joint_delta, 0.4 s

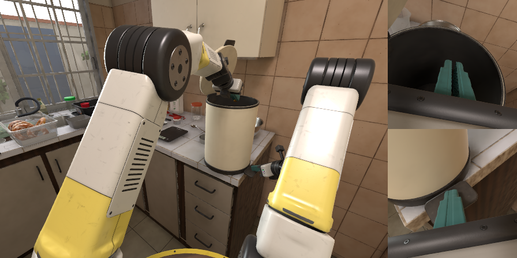R joints 35 32 -10 121 106 46 24, 606 -403 32, 80 21 -56, 25 -97 0, 0. L joints -53 35 -25 73 32 26 150, 711 -313 363, 61 -57 -55, -68 -74 0, 6. Camera -45 -14 547, 91 -12 -40, -14 -99 0

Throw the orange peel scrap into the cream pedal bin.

R498505500499500493501500 L500501499498500502501534
